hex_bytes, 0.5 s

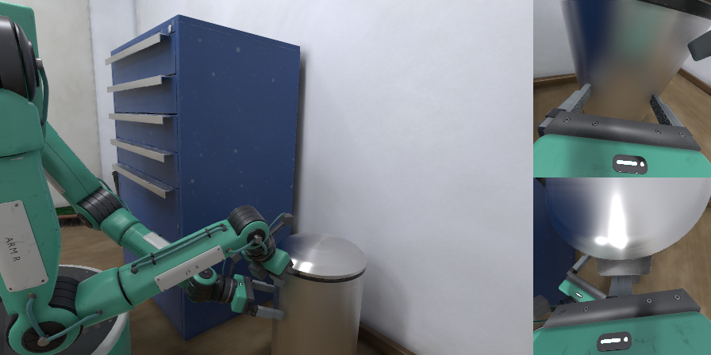R 47 396 675, 37 83 42, 74 1 -67, 0. L 39 497 742, 94 31 15, 16 -1 -99, 110. Camera 715, 1 20 98, 100 -3 0

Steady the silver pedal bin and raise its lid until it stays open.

99A8025F27F781F7FAFFF809803809800800800000
